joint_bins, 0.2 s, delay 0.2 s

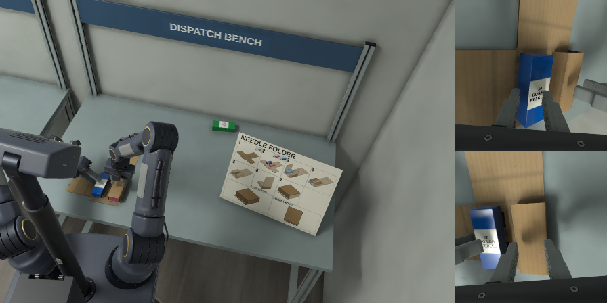R joints -13 46 9 106 -31 34 55, 436 -21 63, 3 17 -98, -16 -97 -17, 35. L joints 19 51 19 100 5 38 -18, 452 80 41, -10 -62 -77, -13 -76 63, 29. Torso joints 574. Base. Camera -514 -381 1462, 64 -4 -77, 3 -100 8

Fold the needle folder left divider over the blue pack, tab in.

167 129 153 138 137 110 99 80 109 117 111 130 114 128 146 154 128 128 128 128
